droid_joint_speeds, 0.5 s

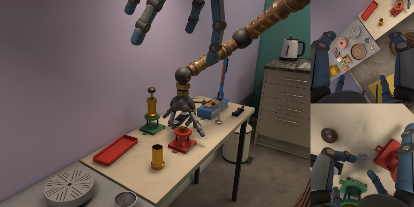R joints 40 57 -112 90 55 -72 -4, 595 -122 47, -1 0 -100, 40 92 -1, 52, tips 0 -36 166, 142 0 161, 0 35 165, -142 0 161. L joints -17 99 74 147 -90 -110 -42, 397 472 586, 43 -4 -90, -7 -100 1, 195, tips 0 110 179, 110 0 179, 0 -110 179, -110 0 179. Torso joints 562. Base. Camera 169 958 627, 44 -82 -36, -88 -47 -1

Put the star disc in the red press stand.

[-0.01, -0.02, -0.03, -0.04, -0.01, 0.06, -0.04, 0.74, 0.000, 0.002, -0.002, 0.002, 0.000, 0.000, 0.000, 0.000, 0.000, 0.002, 0.000, 0.002, 0.00, 0.00, 0.00, 0.00, 0.00, 0.00, 0.00, 0.00, 0.000, 0.000, 0.000, 0.000, 0.000, 0.000, 0.000, 0.000, 0.000, 0.000, 0.000, 0.000, 0.000, 0.000, 0.000, 0.000]
